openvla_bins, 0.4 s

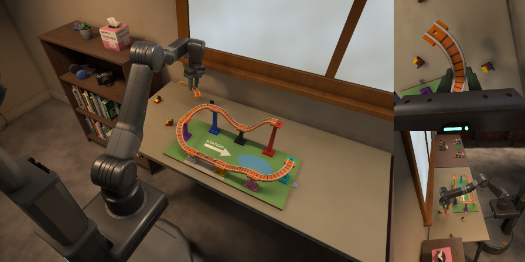R -20 -242 1330, -9 73 68, 75 -39 53, 29. Base. Camera 1706, -2 -72 -70

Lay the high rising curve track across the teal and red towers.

172 132 67 144 137 141 46 128 128 128
